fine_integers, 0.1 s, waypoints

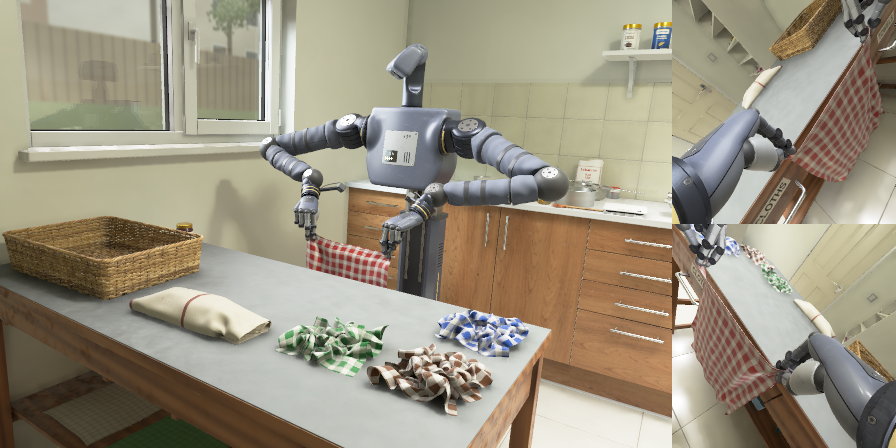R 390 -160 83, 18 11 -98, 84 49 21, 0, tips 15 44 124, 25 51 126, 6 47 126, -10 42 56, -22 42 51. L 389 128 82, 18 -11 -98, -85 48 -21, 0, tips 12 -47 122, 23 -43 123, 7 -53 129, -10 -43 56, -22 -42 51. Base. Camera 1664 813 463, -81 -55 -21, -57 82 4
39014,-15968,8302,15093,26259,2868,0,1539,4351,12386,2543,5068,12588,623,4738,12575,-977,4245,5597,-2190,4168,5101,38912,12784,8173,-15200,26152,-2787,0,1161,-4724,12199,2286,-4327,12319,697,-5297,12853,-995,-4330,5583,-2176,-4155,5104,0,0,0

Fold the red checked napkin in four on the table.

39087,-16205,7837,15165,26197,2795,0,2077,8034,10228,1717,2967,11552,362,2916,11303,-986,4265,5574,-2116,4074,5171,39020,12980,7809,-15153,26064,-2881,7,1979,-7798,10350,1682,-2899,11465,310,-2841,11253,-1034,-4288,5573,-2138,-4154,5107,3,0,5
